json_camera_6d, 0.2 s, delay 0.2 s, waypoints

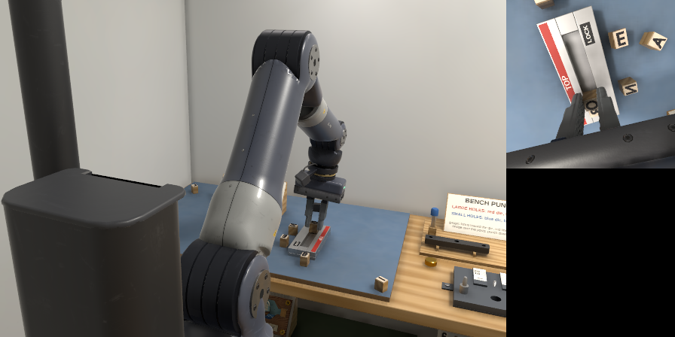R 147 131 1152, -9 94 34, -92 -21 33, 19. Base. Camera 537, 0 -95 -31
{"arm": {"position": [0.147, 0.131, 1.152], "rotation": [-0.377, 0.283, -0.882, -0.922, -0.210, 0.326], "gripper": 0.019}, "base": [0.000, 0.000, 0.000]}

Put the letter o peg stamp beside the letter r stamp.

{"arm": {"position": [0.148, 0.136, 1.153], "rotation": [-0.376, 0.288, -0.881, -0.925, -0.181, 0.335], "gripper": 0.000}, "base": [0.000, 0.000, 0.000]}
